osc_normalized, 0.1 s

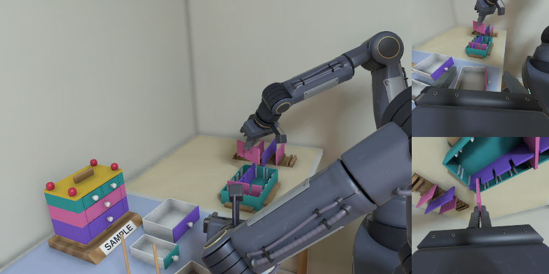R 507 -223 127, 46 -33 -82, 57 82 -1, 4. L 419 176 118, 18 -92 -35, -98 -17 -8, 110. Base. Camera 256 736 530, 36 -87 -34, -93 -37 -6

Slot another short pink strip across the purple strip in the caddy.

[-0.032, 0.109, 0.001, 0.007, 0.006, 0.157, 1.00, 0.000, 0.000, 0.000, 0.000, 0.000, 0.000, -1.00, 0.000, 0.000, 0.000]
